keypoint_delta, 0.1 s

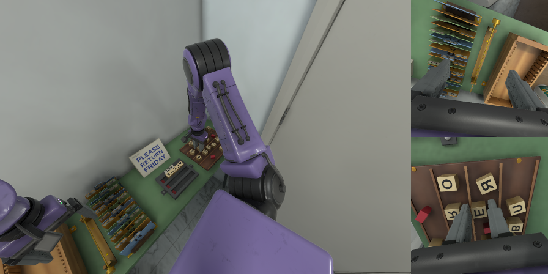R -39 603 502, 0 100 0, -84 0 55, 30. L -344 421 66, 0 100 0, -53 0 -85, 94. Base. Head -58 46. Camera 633, 0 72 69, 100 0 0

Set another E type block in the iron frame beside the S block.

R500505500500500500500500500 L500500500 B500500500
